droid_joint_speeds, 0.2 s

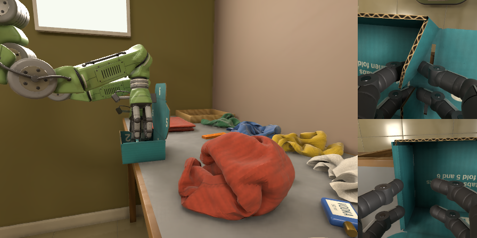R joints -23 8 41 61 103 153 45, 514 -65 84, 0 -21 -98, 1 98 -21, 31, tips 19 -23 147, 18 24 146, -18 23 146, -18 -24 147. L joints -2 7 32 62 69 -134 -31, 512 101 17, -10 -31 -94, -6 95 -31, 0, tips 18 6 145, 18 -7 146, -18 -7 146, -18 5 144. Torso joints 771. Base. Camera 428 -741 241, 30 94 -16, 95 -30 0

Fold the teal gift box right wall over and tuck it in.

[0.00, 0.05, -0.27, 0.13, 0.18, -0.20, 0.20, 0.75, 0.000, 0.000, 0.000, 0.000, 0.000, 0.000, 0.000, 0.000, 0.000, 0.000, 0.000, 0.000, 0.00, 0.00, 0.00, 0.00, 0.00, 0.00, 0.00, 1.00, 0.000, 0.000, 0.000, 0.000, 0.000, 0.000, 0.000, 0.000, 0.000, 0.000, 0.000, 0.000, 0.000, 0.000, 0.000, 0.00]
